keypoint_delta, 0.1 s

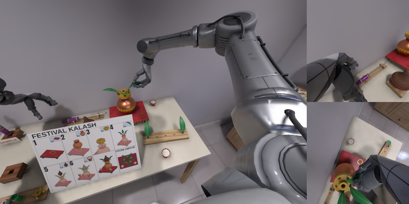R -110 395 604, -81 57 -11, 58 81 -8, 0, tips 17 44 134, 25 58 135, 7 59 135, -11 55 132. L -590 474 457, 39 92 -5, 6 -8 -99, 99, tips 9 7 134, 25 -109 135, 6 -109 135, -12 -110 131. Base. Head -26 42. Camera 1398, 0 67 74, 100 0 0

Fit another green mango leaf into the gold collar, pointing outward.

R501510500499499500498499500t501511496i498492497m500497498 L500500500499500495499500504t499500500 B500500500 E501500
